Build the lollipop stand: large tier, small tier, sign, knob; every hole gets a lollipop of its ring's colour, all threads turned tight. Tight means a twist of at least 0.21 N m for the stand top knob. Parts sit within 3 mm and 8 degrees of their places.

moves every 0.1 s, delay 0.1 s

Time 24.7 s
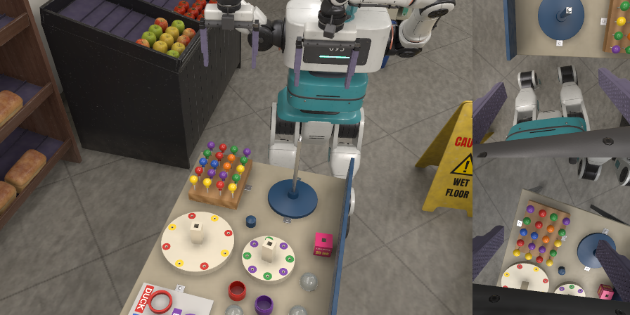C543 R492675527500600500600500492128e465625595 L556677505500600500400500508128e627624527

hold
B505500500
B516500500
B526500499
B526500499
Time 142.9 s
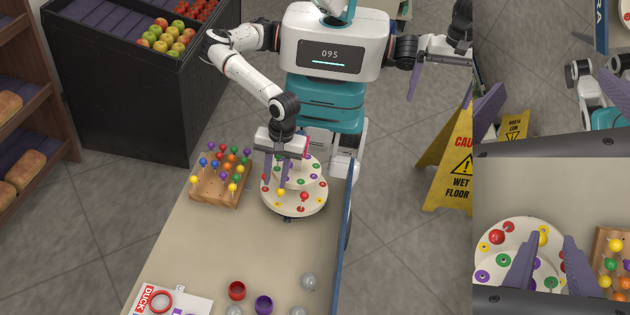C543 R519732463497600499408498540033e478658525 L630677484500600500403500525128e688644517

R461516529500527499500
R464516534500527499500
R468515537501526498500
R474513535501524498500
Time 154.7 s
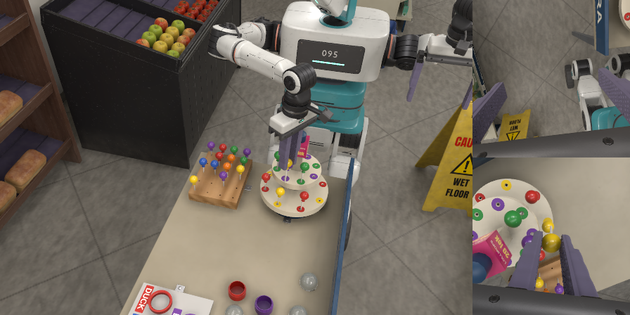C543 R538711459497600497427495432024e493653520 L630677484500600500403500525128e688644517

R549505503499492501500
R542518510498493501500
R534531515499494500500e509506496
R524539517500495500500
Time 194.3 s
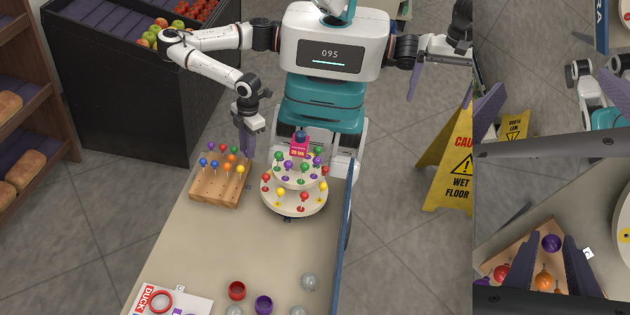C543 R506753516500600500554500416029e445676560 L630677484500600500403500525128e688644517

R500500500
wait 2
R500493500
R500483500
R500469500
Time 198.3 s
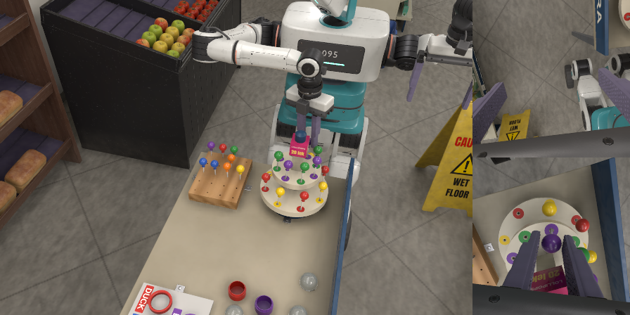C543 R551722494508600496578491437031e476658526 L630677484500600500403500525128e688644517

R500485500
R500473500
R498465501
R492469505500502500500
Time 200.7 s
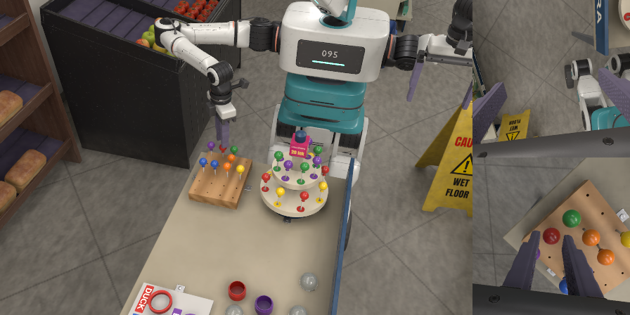C543 R485746522500600500540500408031e439677582 L630677484500600500403500525128e688644517

hold
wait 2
R501499499
hold
hold
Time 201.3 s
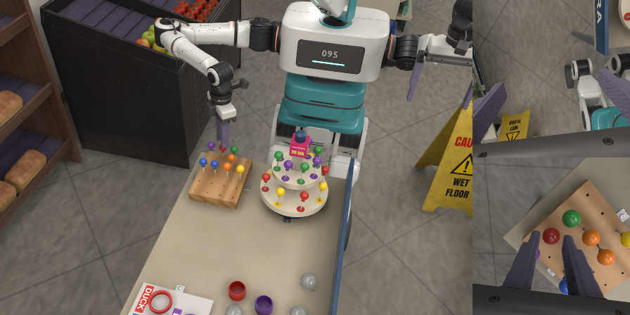C543 R485746521500600500540500408031e439677581 L630677484500600500403500525128e688644517

hold
R500507501
R500514501
R500516500
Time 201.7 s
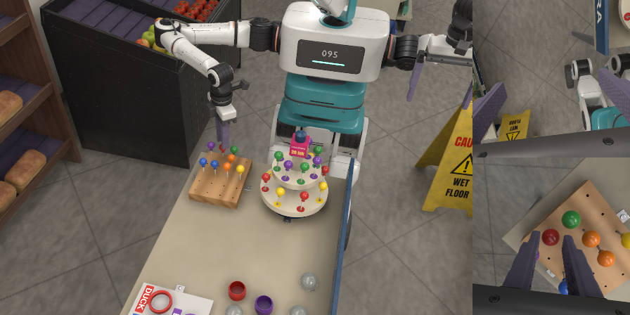C543 R485749522500600500540500408031e439678581 L630677484500600500403500525128e688644517

R500514500
R500508500
hold
hold
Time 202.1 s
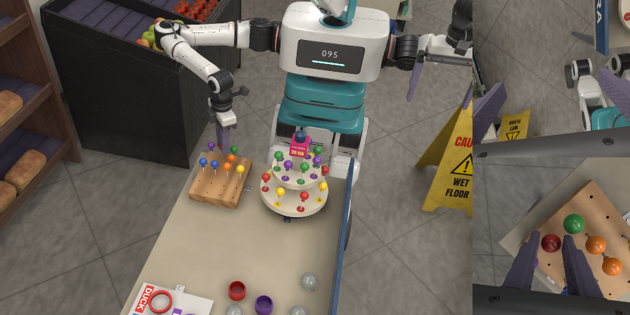C543 R485752522500600500540500408031e439679581 L630677484500600500403500525128e688644517

R500500500500500500490
hold
hold
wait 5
R500494500
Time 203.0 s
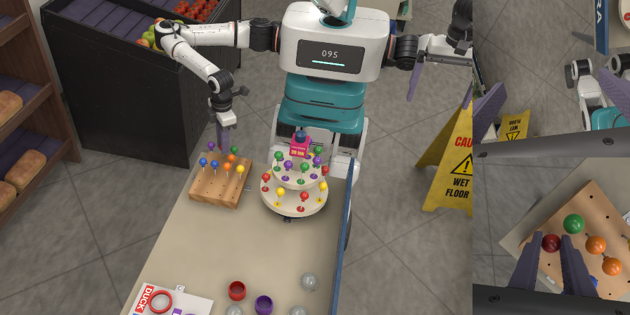C543 R485752522500600500540500408025e439679581 L630677484500600500403500525128e688644517

R500485500
R500472500
R500461499
R504456493501495500500e502483489
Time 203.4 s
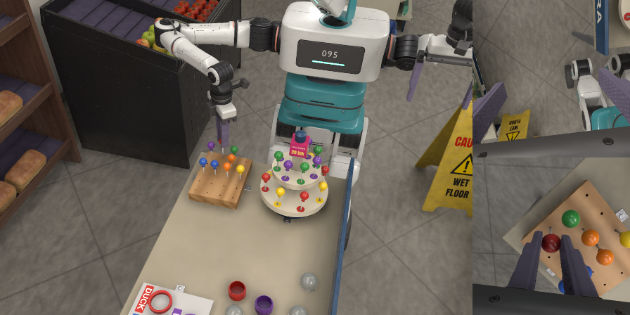C543 R485741521500600499540499408025e440677581 L630677484500600500403500525128e688644517

R510457487501489500500
R521467480500481499500
R532480476500474498500
R540493477500471498500
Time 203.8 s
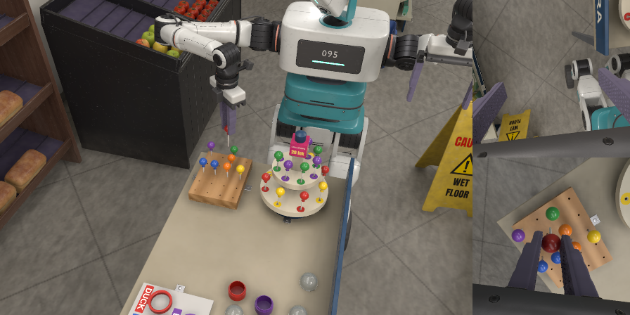C543 R494726513502600501564499423025e443669568 L630677484500600500403500525128e688644517

R544503481499469498500
R547507486498469498500e517494462
R548507489498470497500e519495464
R548508492499469497500e521499464
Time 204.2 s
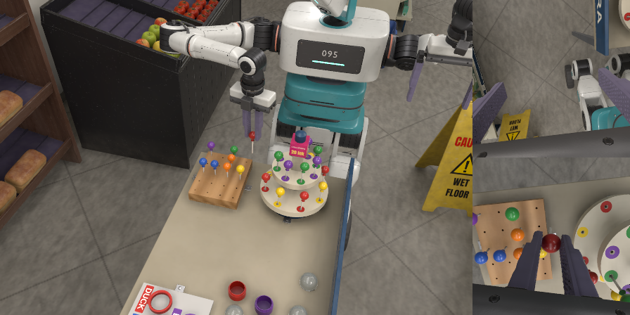C543 R515728507504600501592497461025e451666549 L630677484500600500403500525128e688644517

R547508493499470497500e523501465
R545507494498472497500
R539506496498475498500
R526506498498484499500
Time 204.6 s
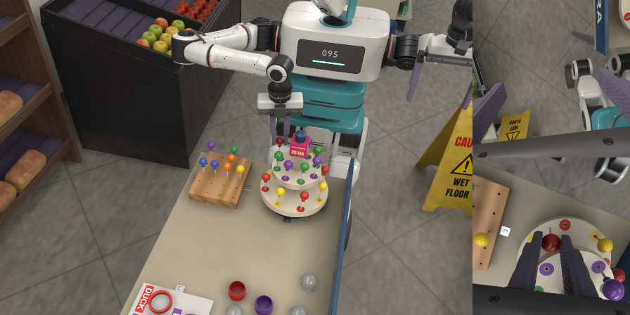C543 R535731504506600501600493504025e462667535 L630677484500600500403500525128e688644517

R513507499499492499500
R504505500
R501502500
hold
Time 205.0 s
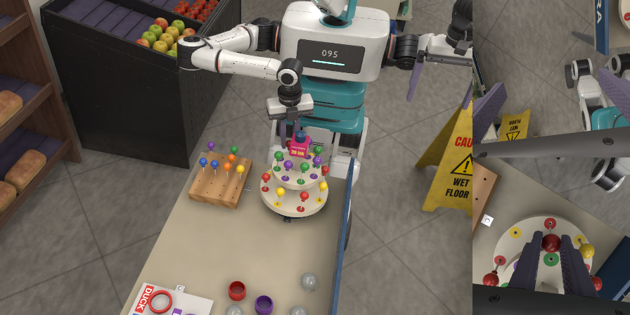C543 R538733504507600501599493512025e464668532 L630677484500600500403500525128e688644517

hold
hold
hold
R499500500
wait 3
R500506500501500499500
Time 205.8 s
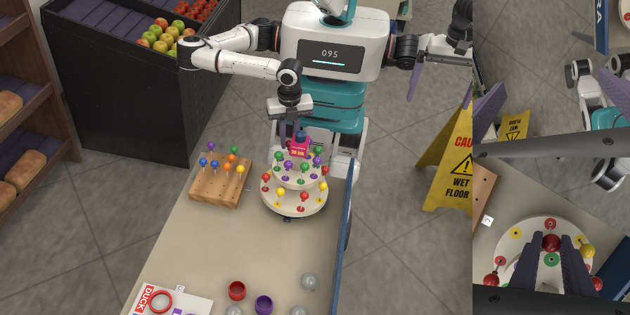C543 R538733504507600501599493511025e464668532 L630677484500600500403500525128e688644517

R500512500503499498500
R499515500
R499515500500500499500
R500513500
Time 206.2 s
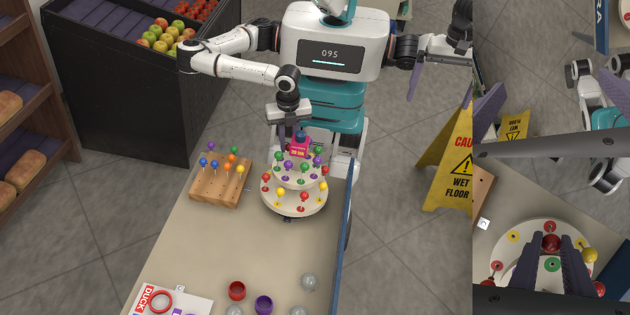C543 R538739504509600504599490512025e463672533 L630677484500600500403500525128e688644517

R501510500
R501508500
R500505500500500500510
R500502500500500500508
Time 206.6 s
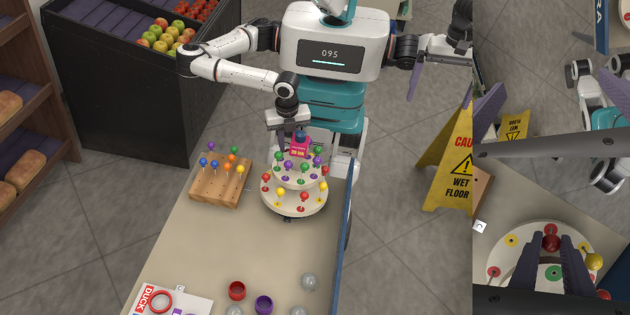C543 R538743504510599503599490512025e463674532 L630677484500600500403500525128e688644517

hold
hold
hold
hold
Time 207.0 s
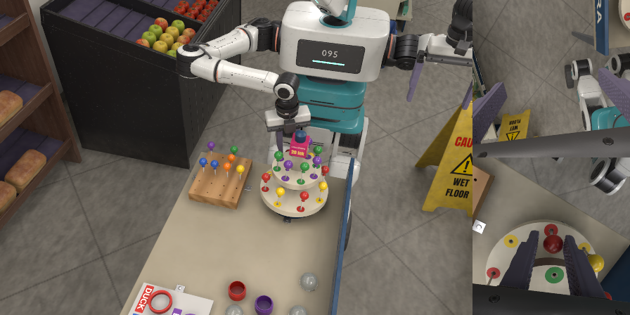C543 R538743504509600503599490512033e463674532 L630677484500600500403500525128e688644517

hold
hold
R500493500
R500485500
R499473500
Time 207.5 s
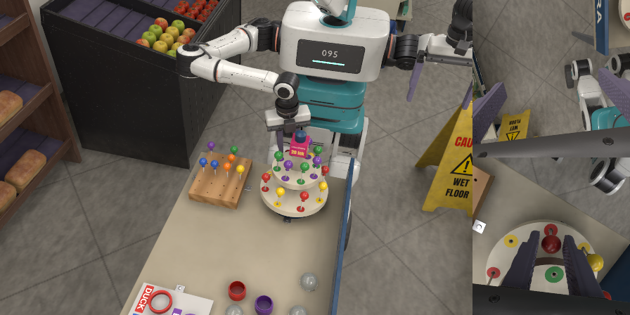C543 R538741504510599503599490512033e463673532 L630677484500600500403500525128e688644517

R497465501e501480504
R489470504500500501500
R479482508
R468499512500501502500
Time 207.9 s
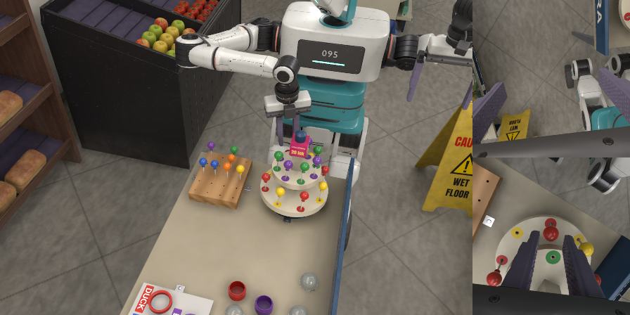C543 R535728505509600503599491512033e460667537 L630677484500600500403500525128e688644517

R460512514499501503500
R456518515499500503500
R455520516500500503500e475512539
R455520516500501503500e479511540
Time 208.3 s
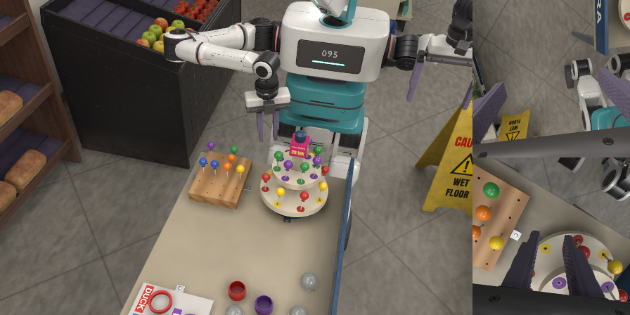C543 R517733512505600501599494511033e448672553 L630677484500600500403500525128e688644517

R457519515499501503500e482512541
R461517514499501503500e486509539
R467516511500500503500
R480514506500500502500
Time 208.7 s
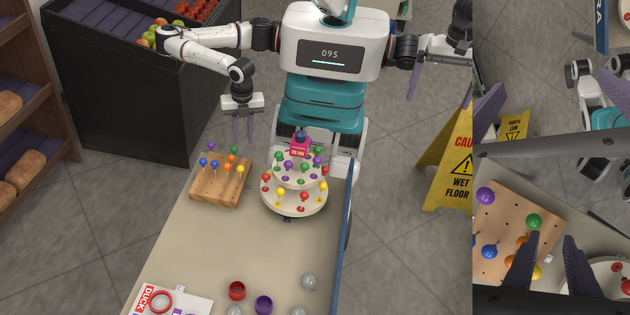C543 R498742518502600500600498510033e441676570 L630677484500600500403500525128e688645517

R492512503
R498507501500500501500
hold
hold
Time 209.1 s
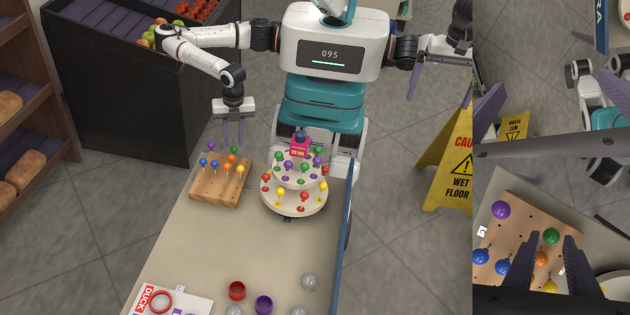C543 R495746519500600500600500510033e441678572 L630677484500600500403500525128e688644517

hold
R500507500
R500513500
R500515500
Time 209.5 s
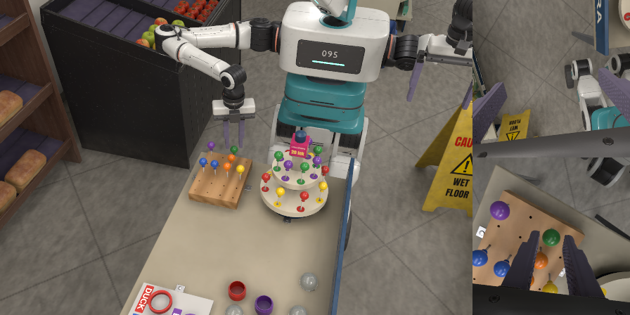C543 R495749519500600500600500510033e441679572 L630677484500600500403500525128e688644517

R500513500
R501508500
hold
R500500500
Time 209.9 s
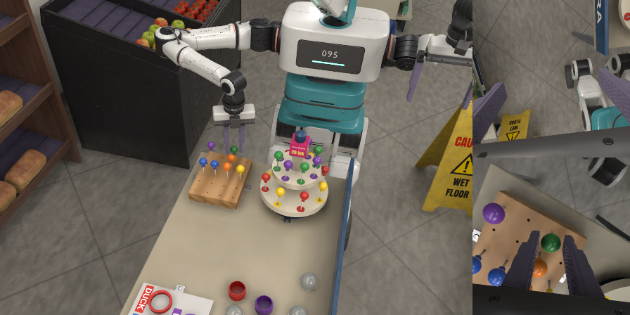C543 R495752519500600500600500510033e441680571 L630677484500600500403500525128e688644517

R500500500500500500488
hold
hold
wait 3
R499493500
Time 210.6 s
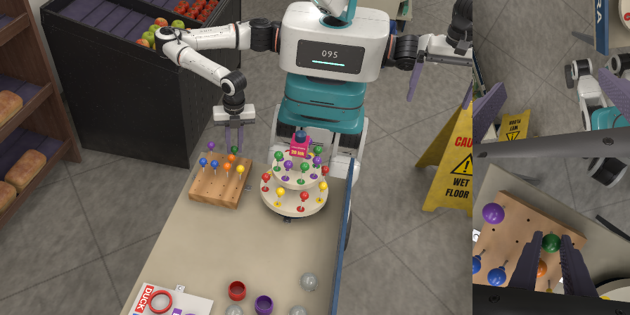C543 R495752519500600500600500510025e441680571 L630677484500600500403500525128e688644517

R499484500
R500470499
R502458498
R511455494
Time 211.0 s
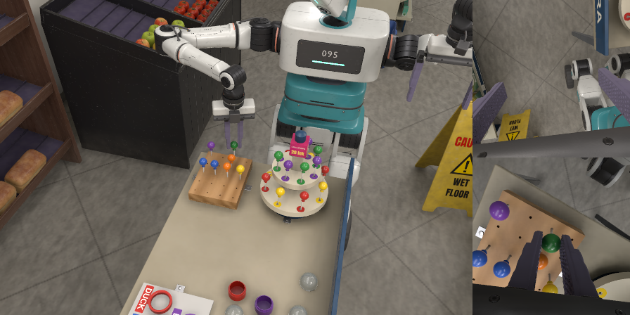C543 R495742519500600500600500510025e441676571 L630677484500600500403500525128e688644517

R522459489501500499500e509480473
R533467483e514479462
R540475479500500498500e519480458
R543479478500500497500e522481460
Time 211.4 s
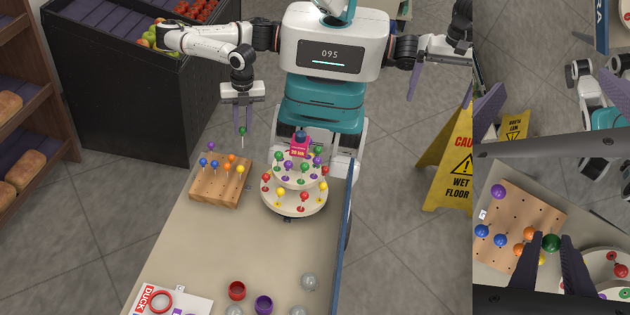C543 R506726513501600501600499510025e447667556 L630677484500600500403500525128e688644517

R543479477500500497500
R544479477500499497500
R543480478
R540482479499500498500
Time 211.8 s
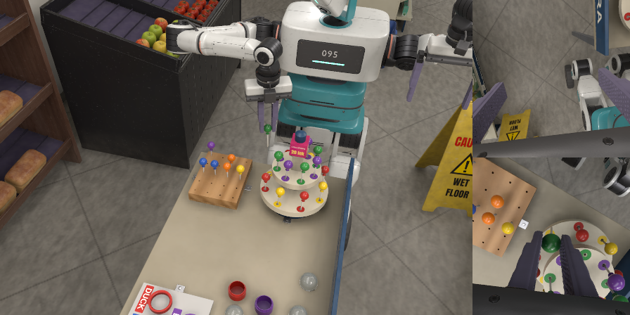C543 R526716503505600501599495511025e461660538 L630677484500600500403500525128e688644517

R535486482499500497500
R523493488
R512500493
hold
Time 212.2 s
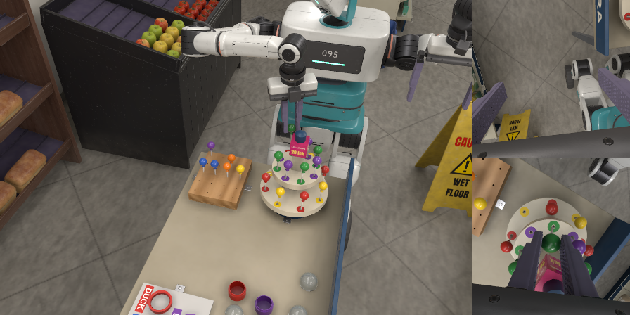C543 R539711497507600501599493511025e469658531 L630677484500600500403500525128e688644517

R500502499
hold
hold
hold
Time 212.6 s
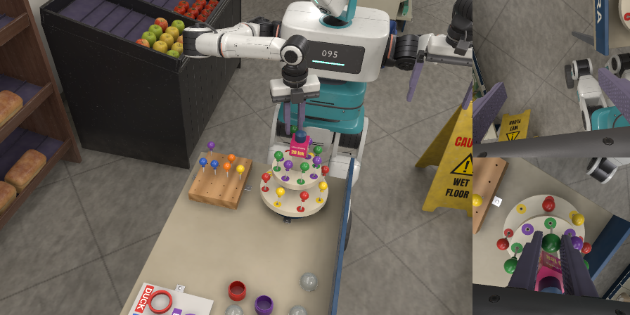C543 R539712496507600501599492511025e469658531 L630677484500600500403500525128e688644517

R500505501501500500500e500500500
R500511501501500501500e501501499
R500515500
R500515500
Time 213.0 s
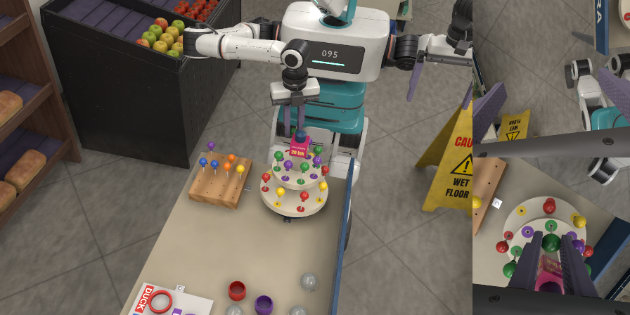C543 R539716496506600502599493511025e469659531 L630677484500600500403500525128e688645517

R500514500
R500511500
R500507500
R500504500500500500510
